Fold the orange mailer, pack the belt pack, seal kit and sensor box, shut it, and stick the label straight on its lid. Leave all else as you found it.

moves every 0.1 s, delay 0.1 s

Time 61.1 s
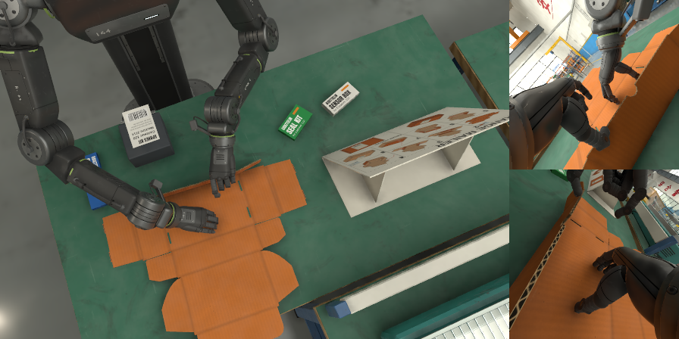C572 R461776303502600499600498501071t513497604i518581605m504580605r490581602l476582589e376726339 L477757323506594467508533594039t514496596i512425597m505463563r492466556l482467550e502743427

Lt499500500
Rm501494502 L500501500
hold
Rt501512501
hold
R497516502 L503501498t500498498i500502497
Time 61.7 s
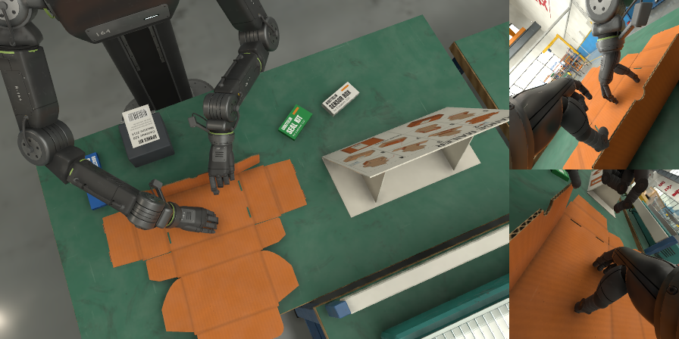C572 R461776303501600499600499501071t513497604i518581605m504581605r490581602l476582589e376726339 L476756324505595469508531595039t513495596i512425597m505463563r492466556l482467550e503743427

R497504502 L515497499503504502500t500496500i500505500m500500499r500500499l500500499
R496492503 L530493498505508504500t500498498i500502498m500501500r500501500
R493489509501502502500m501493502 L546491493506509505500t500498501i500502500r500501500
R490490515500504502500t500504501 L556491487505507505500t500492500i501508498m500500498r500500498l500500499
R491498516500504501500t499493500m499500500 L558495477502502503500t500499497i500502496m500499500r500499500l500500501
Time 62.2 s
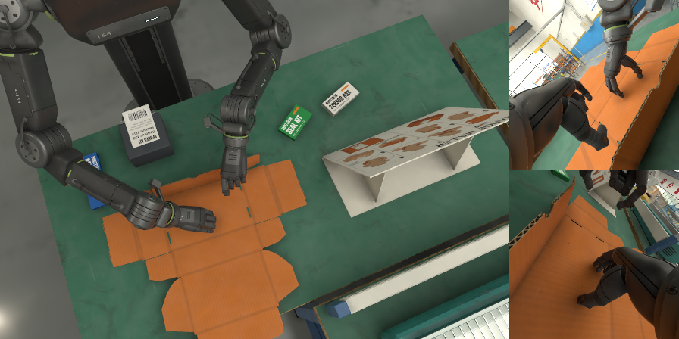C572 R460775304500600500600500500058t514508605i518581605m505576607r490581602l476582589e374726339 L486755323500596473514526595033t513492595i513429595m505464562r492467555l482467550e510739426

R492510512t499491499m499505498 L556501468500496501500t500499500i500501500l500500501
R496519506t499492499 L553507459498491499500t501494499i501505499m500500499r500500499l500500499
R498523502 L552512455497489498500t500500497i500500498m500500501r500500501l501500500
R499519501m500503500 L550514453497488498500t500499498i500501499m500501500r499500500
L549518453497487497500t500496498i501504497m500500499r500500499l500500499
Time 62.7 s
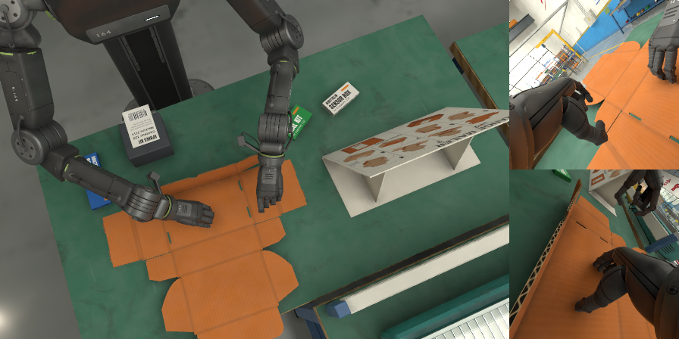C572 R459776307500600500600500497068t513499605i518581605m504578604r490581602l476582589e371728341 L505755311500596473509527596024t513486593i513436593m505463561r492466555l482467549e517732418

R497518501t500499500m500505502 L541528456498488494500t500497499i501504498m500500499r500500499l500500499
R497518501501500501500m500506502 L532538462500490490500t500500499i500499499r500500501l500499500
Rm500507502 L520544473502493488500t500504499i499495501m500500501l500500501
Rm500508502 L509542482502496488500t500504500i499495501
Rm500509502 L502531490502498491500t500503500m500500501
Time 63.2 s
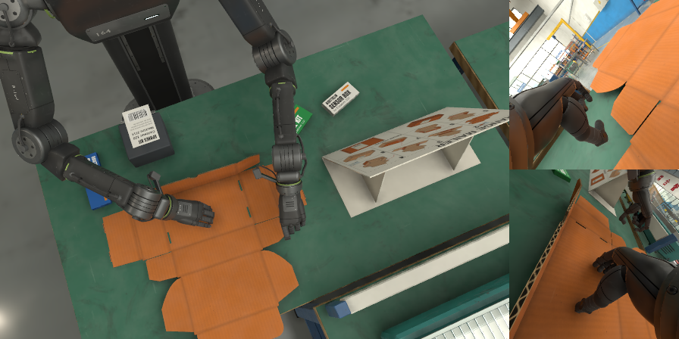C572 R459776307500600499600500497068t512498605i518580605m503577604r490581602l476582589e371728341 L522767296512595473497528596026t513487591i513434591m505463562r492466555l482467550e512730404

Rm500510502
Rm500511502 L499509498
hold
Rt501500499m500512502
Rm500513502
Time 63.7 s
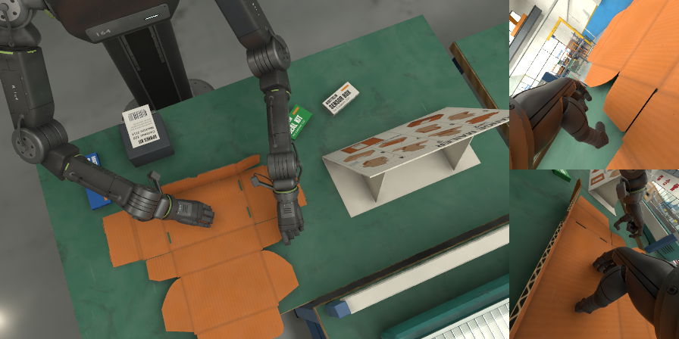C572 R459776307500600499600500497068t512498605i518581605m504577604r490581602l476582589e371728341 L522773294518595474498527596028t513489591i513433591m505463562r492466556l482467550e509731401

Rm499514502 L500501498
Rm499514502
Rm499514502 L501505497
Rt501499501m499515501 L501513496
Rm499515501 L498517495499499500500
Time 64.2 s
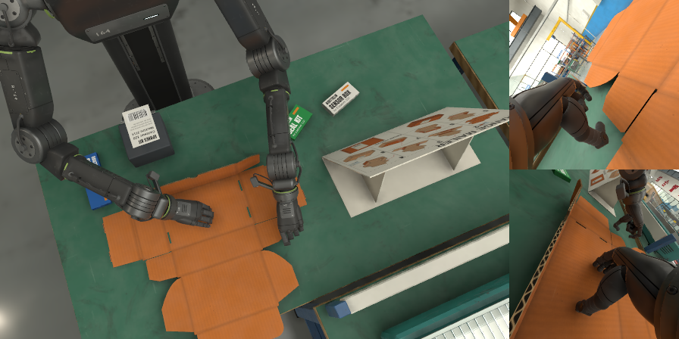C572 R458776307501600499600499497069t512499604i518581605m504578605r490581602l476582589e371728341 L522773294519595474498527596028t513489591i513433591m505463562r492466556l482467550e509731401

Rm499516501 L494514494
L492508495
Rt501498500 L494504496500500500500
Rm499517501
hold
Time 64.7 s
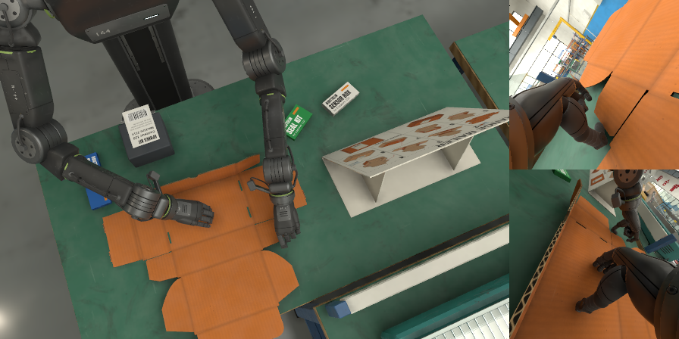C572 R458776307501600499600499497068t512499605i518581605m503578605r490581602l476582589e371728341 L520777293519594473497528596029t512489591i513433591m505463562r492466556l482467550e506732400

Rm499517500
Rt502497500
Rm499518500 Lt503500500
L499500499500500502500
L499499500499501505500t504500500
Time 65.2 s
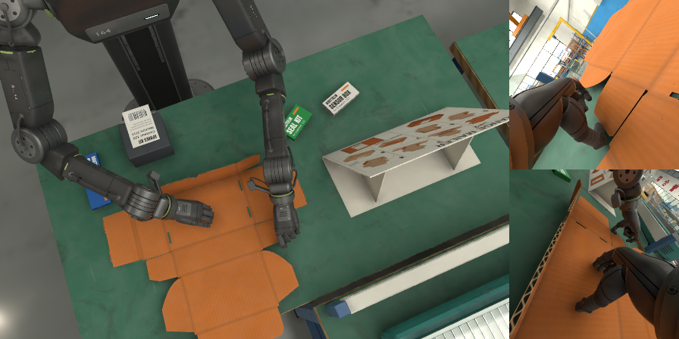C572 R459776307501600499600499497069t512499605i518581605m503578605r490581602l476582589e371728341 L520777293519595473497528596029t511489591i513433591m505463562r492466556l482467550e506732399

Rm499519499 L499497500497502511500
L499495501495503517500
L499493501494503521500t505500500
Rt502497499 L500491500493503524500
Rm499519499 L499489500494503525500
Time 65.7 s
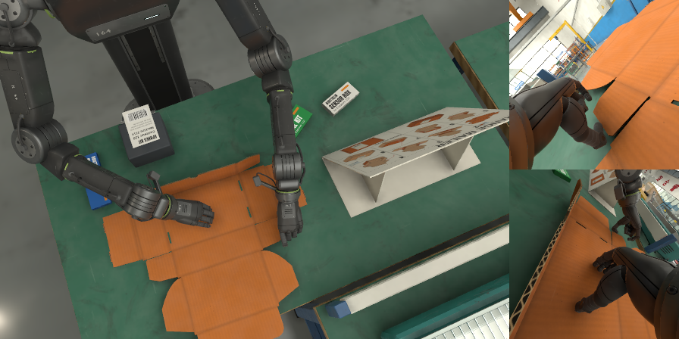C572 R459776307501600499600499497069t512498605i518581605m503579605r490581602l476582589e371728341 L519776293505595469496531595028t510488590i513433591m505463562r492466556l482467550e510730401

L498488499495503526500t506501500
L497487498497503525500
L496489496498502521500t507502500
L495490495499502518500
L494492495500501516500t507501499
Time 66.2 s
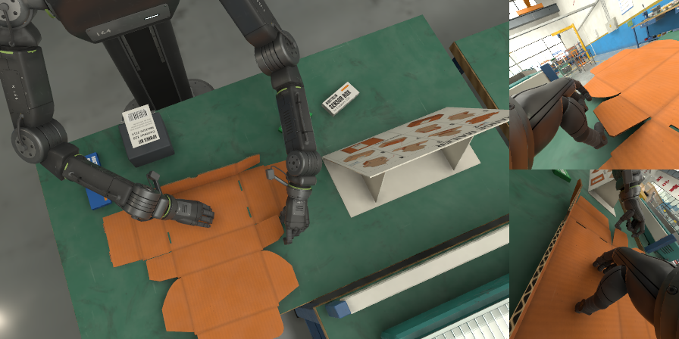C572 R459776307501600499600499497071t512497604i518581605m503580604r490581602l476582589e371728341 L518771294472589464489534593028t512489591i513433591m505463562r492466556l482467550e514727401

L491491494502501514500
Rm500518500 L486489491505500510500t506501499
Rt502498501 L481488489506500506500
Ri500499500 L479486488506500503500
Rt502498500m499515500 L476487488503500500500t500504500i500497500e502495495
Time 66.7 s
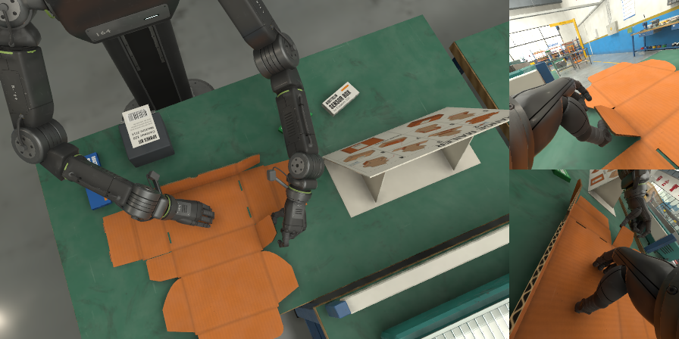C572 R458776307501600499600499497072t513498604i518581605m504582605r490581602l476582589e371728341 L514766292459585467485529595028t518489590i513433591m505463562r492466556l482467550e513726398

L472489489499500495500t499505500
Rm499513500 L468493489497499491500t498507503i500495504
L465496488496499488500t498507504
Rt501499500m499512500 L463501486498499487500t500508505i500496505
L463507483500500487500t499508506i500496505
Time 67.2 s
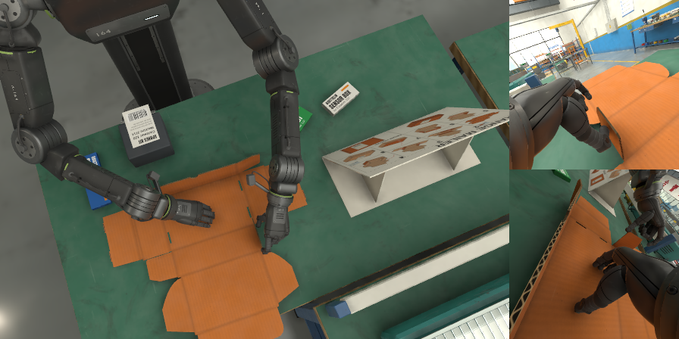C572 R459776307501600499600499497072t513497605i518580605m503583605r490581602l476582589e371728341 L502762287466588467487531594039t515497594i513427595m505463562r492466556l482467550e513725397

Rm499511501 L465513482502499487500t498506505
Rm499510501 L471517483503499488500t498505505i500496505
L478515487503499490500t498501504
Rt501500500m499509501 L488511491t499497503
L499501496502499496500t500497503i500498503
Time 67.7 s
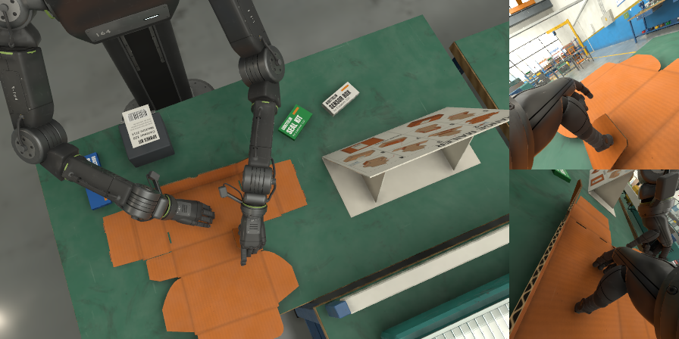C572 R459776307501600499600499497072t513497605i518580605m503583605r490581602l476582589e371728341 L491767282481593469491530595051t512505602i513420602m505463562r492466556l482467550e504727391

Rm500508501 L510489501502499496500t502495503
L517480505501503494500t503497502i500497502
Rm500507501 L518479508501509491500t502498501
Rt501501500 L515483510501516489500t500500501
Rm499506502 L510489510501521488500t499502500
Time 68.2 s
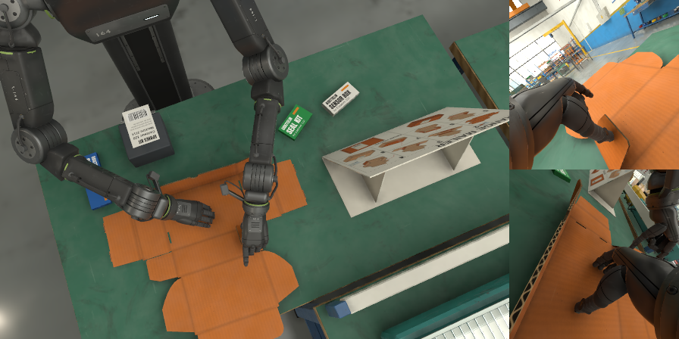C572 R459776307501600499600499497072t513497604i518580605m503583605r490581602l476582589e371728341 L494762283487595471497529596049t514501605i513416605m505463562r492466556l482467550e507726391

L507493510501524488500t499505500i500499500
Rm499505502 L505496510500525488500
L504497510500525488500t500504499i500499500
Rt501502500m499504502 L504497510500525488500i500499500
L503497510501525489500t500502499
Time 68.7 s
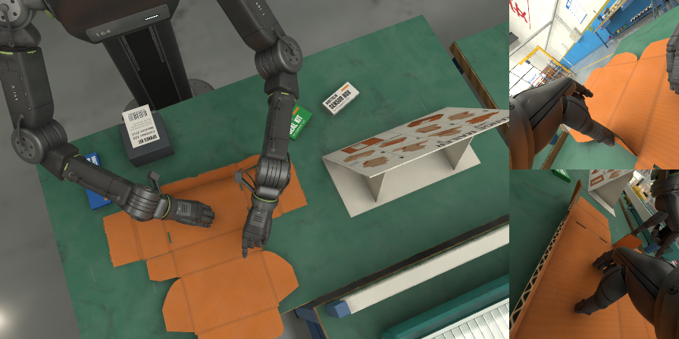C572 R459776307502600499600498497073t513497604i518580605m503583605r490581602l476582589e370729341 L497759288495596474532526591055t513506605i513415605m505463562r492466556l482467550e515720393

Rt501503501m500503502 L503497510501525489500i500499500
L504497510501525488500t500502499i500498499
Rm500502502 L504498510500525488500
L503497509500525488500t500502500i500498499
Rm500501502 L503498510500525488500
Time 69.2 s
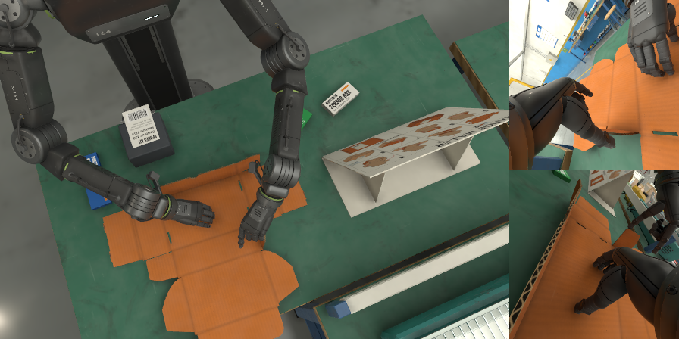C572 R459776307502600499600498497073t513497604i518580605m503583605r490581602l476582589e370728341 L498757292503597475563518575058t513509603i513413604m505463562r492466556l482467550e518716392

Rt500504501 L503497510501525488500t500501500i500499500
L503497510501525488500i500499500
Rt500505501m500500502 L503498509501523489500t500501500i500499500
L503498508501520491500
L503499506500515493500
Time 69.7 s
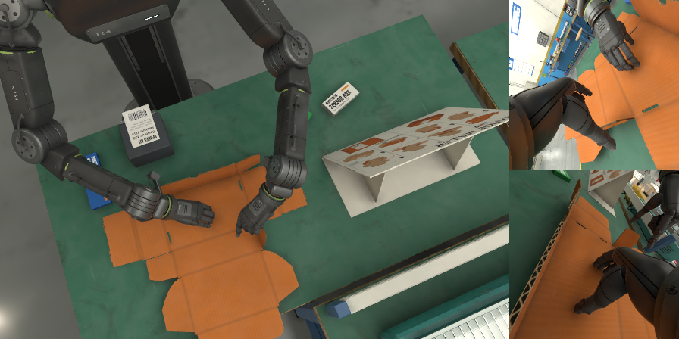C572 R459776307501600499600499497073t513496604i518580605m503583605r490581602l476582589e371728341 L500756297510596474586505551061t513511603i513411604m505463562r492466556l482467550e520713391

Rt500506501m500499503
L501500501500505498500
L500501499
Rt500507501m500498503
hold
